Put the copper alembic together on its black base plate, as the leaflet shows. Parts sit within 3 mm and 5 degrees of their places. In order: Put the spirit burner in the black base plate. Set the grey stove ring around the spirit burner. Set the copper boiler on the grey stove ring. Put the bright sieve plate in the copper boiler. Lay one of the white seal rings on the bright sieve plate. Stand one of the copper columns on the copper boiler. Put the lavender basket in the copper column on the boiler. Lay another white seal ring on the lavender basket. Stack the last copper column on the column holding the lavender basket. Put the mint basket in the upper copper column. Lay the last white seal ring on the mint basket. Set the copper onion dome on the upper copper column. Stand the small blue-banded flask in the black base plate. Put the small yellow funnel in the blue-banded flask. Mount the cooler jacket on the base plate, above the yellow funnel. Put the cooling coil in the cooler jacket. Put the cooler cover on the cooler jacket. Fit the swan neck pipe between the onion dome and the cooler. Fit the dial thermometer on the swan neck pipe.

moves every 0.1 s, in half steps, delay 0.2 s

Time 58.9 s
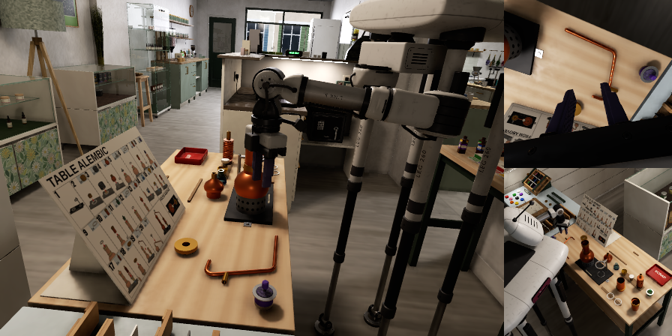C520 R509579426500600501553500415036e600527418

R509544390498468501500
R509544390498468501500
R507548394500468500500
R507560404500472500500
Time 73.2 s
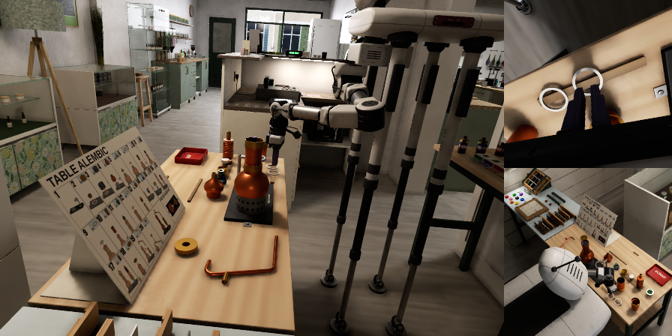C520 R532615574500600500474500404010e600548515

R498540501
R498536501
R498528501500500500512
R500514500
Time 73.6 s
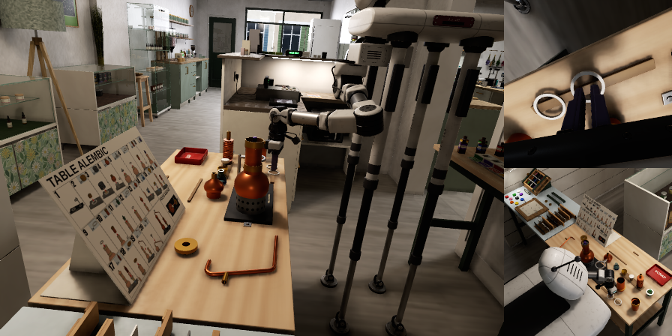C520 R531623575500600500474500404010e599551516

hold
hold
R500500500
hold
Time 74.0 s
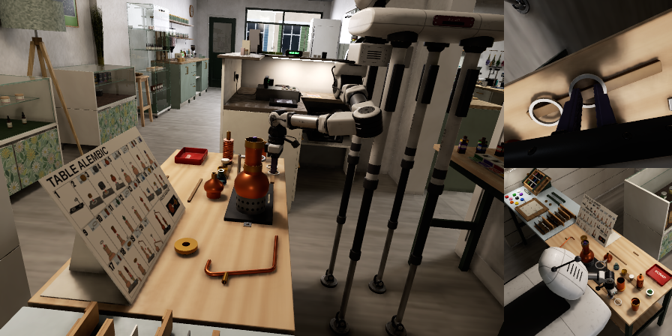C520 R531625575500600500474500404018e599552516

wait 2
R500480500
R499456496500498500500e505484496
R495426484500494500500e512470493
R491412467500490500500e517458493
R486410446500484500500e524450492
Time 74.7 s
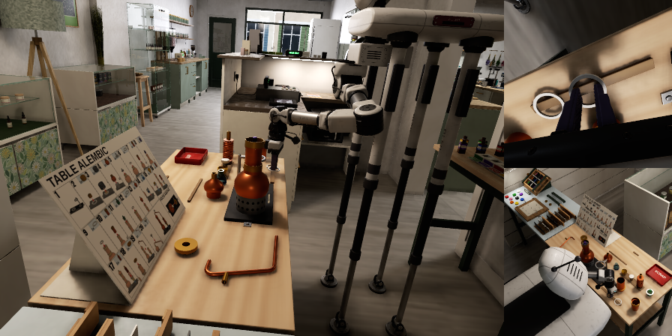C520 R531617574500600500475500403018e600549515

R480420428500480500500e528454494
R478428415500476500500e526460498
R474434410500474500500e522468499
R476436409500472500500
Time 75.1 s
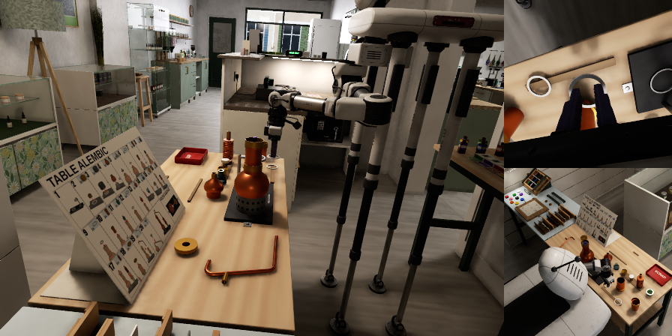C520 R527600561500600500488500401018e605539514

R476436409500472500500
R474436410500472500500
R474436410500474500500
R474436410500474500500
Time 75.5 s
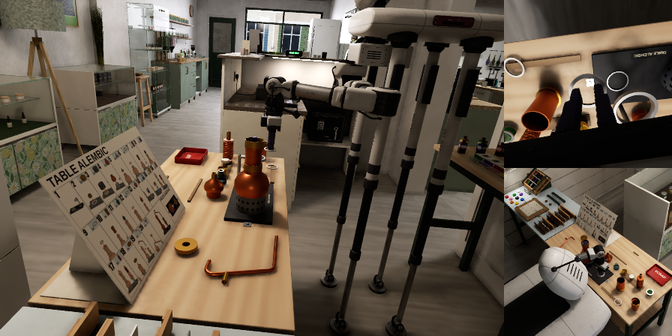C520 R522587543500600500507500400018e608533514

R476436409499474498500
R474438410497474500500
R474438410498474501500
R474436410500472500500
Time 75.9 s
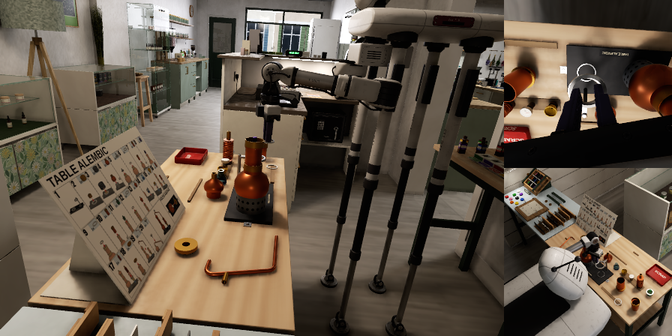C520 R516574525500600500525500403018e606526514

R476436409500472500500
R474436410498474501500
R474440410498474501500
R474456410500474500500
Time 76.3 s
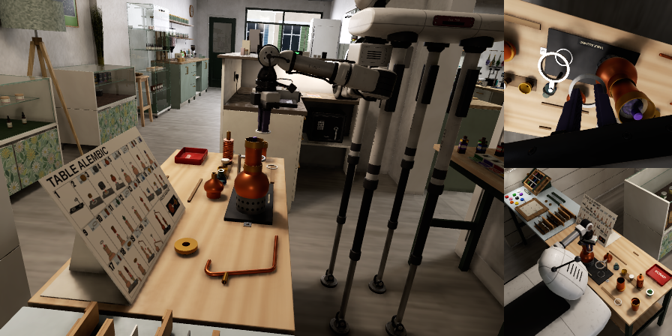C520 R511561507500600500543500410018e600519515

R476478416499474498500
R483510443499482498500
R491530474
R498530494
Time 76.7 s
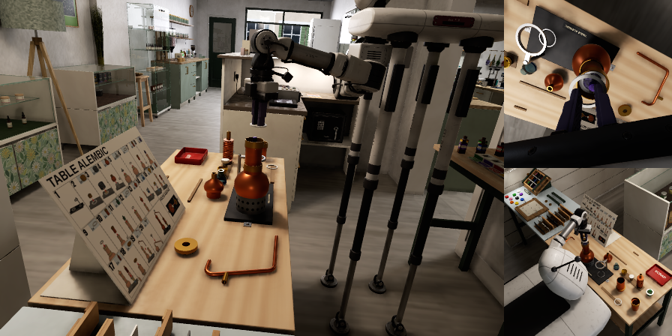C520 R506555491500600500557500418018e591516517

R500514500498500501500
hold
hold
R500500500
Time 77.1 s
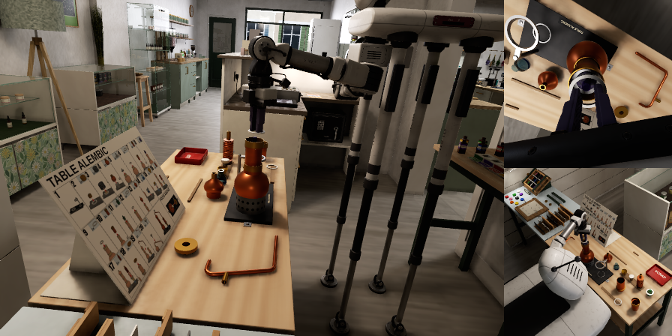C520 R506559490500600500558500418018e591518516

R499504498
R494510499
R493518500
R496524501
R498526501
